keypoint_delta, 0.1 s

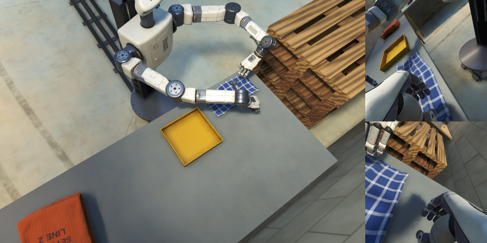R 390 1128 591, -1 100 0, 94 1 35, 29, tips 15 25 124, 21 69 125, 4 69 125, -13 70 122, -27 73 109. L 401 1139 852, 0 100 1, 83 -1 56, 29, tips 15 -25 124, 21 -69 125, 4 -69 125, -12 -70 122, -27 -72 109. Base. Camera 2006, 2 91 40, 100 -2 0

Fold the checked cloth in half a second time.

R500500500500500500500500500t500500500i500500500m500500500r500500500l500500500 L492500473505500501495500500t500500500i500500500m500501500r500500500l500499500 B500500521
